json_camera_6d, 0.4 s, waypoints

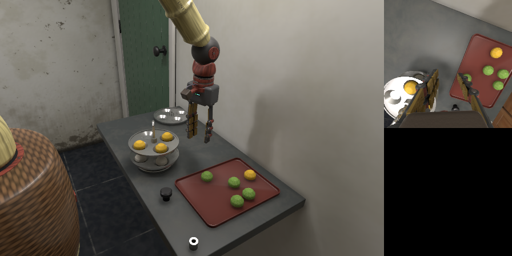R 26 20 860, -5 88 48, 80 32 -51, 48. Base. Camera 1323, 4 -87 -49
{"arm": {"position": [0.026, 0.020, 0.860], "rotation": [0.595, -0.360, 0.719, 0.802, 0.318, -0.505], "gripper": 0.048}, "base": [0.000, 0.000, 0.000]}

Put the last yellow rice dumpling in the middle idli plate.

{"arm": {"position": [0.173, 0.095, 0.832], "rotation": [0.565, -0.377, 0.734, 0.824, 0.299, -0.481], "gripper": 0.048}, "base": [0.000, 0.000, 0.000]}
